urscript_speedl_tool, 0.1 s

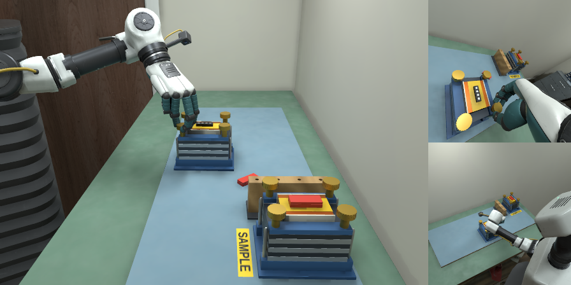R -76 277 717, 0 100 1, 66 0 -75, 15, tips 13 32 124, 25 60 125, 6 63 126, -10 43 56, -22 42 50. Base. Camera 398, -1 41 91, 100 1 0

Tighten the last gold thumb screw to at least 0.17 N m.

speedl(in_tool([-0.003, -0.001, -0.002, 0.00, 0.00, 0.00]), a=5)
rq_move(254)
set_thumb([0.000, 0.000, 0.000])
set_index([0.000, 0.000, 0.000])
set_middle([0.000, 0.000, 0.000])
set_ring([0.000, 0.000, 0.000])
set_little([0.000, 0.000, 0.000])
set_base([0.000, 0.000, 0.00])
